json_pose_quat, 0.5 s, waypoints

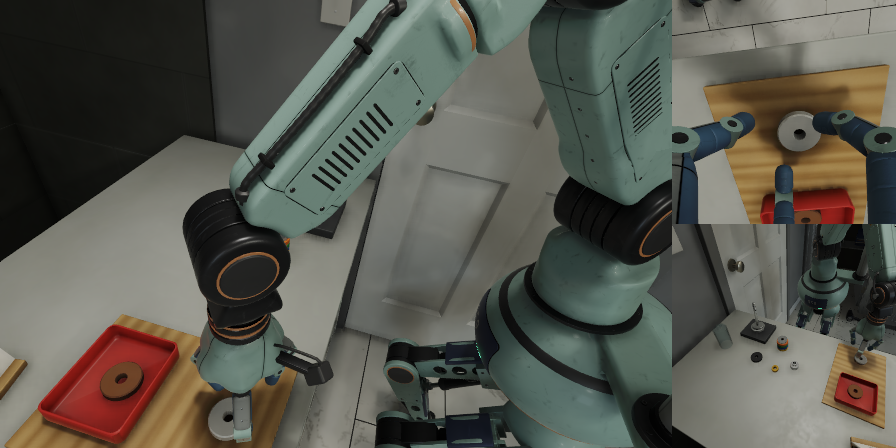R 388 288 62, -1 0 -100, 60 80 0, 58, tips 0 -37 146, 32 18 146, -32 19 146. Base. Camera 282 487 521, 11 -78 -62, -96 -23 13
{"arm": {"position": [0.388, 0.288, 0.062], "rotation": [0.004, -0.315, -0.949, -0.001], "gripper": 0.058, "thumb": [0.000, -0.037, 0.146], "index": [0.032, 0.018, 0.146], "middle": [-0.032, 0.019, 0.146]}, "base": [0.000, 0.000, 0.000]}

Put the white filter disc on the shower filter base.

{"arm": {"position": [0.393, 0.288, 0.024], "rotation": [0.001, -0.311, -0.950, -0.003], "gripper": 0.069, "thumb": [0.000, -0.042, 0.146], "index": [0.037, 0.021, 0.146], "middle": [-0.037, 0.022, 0.146]}}
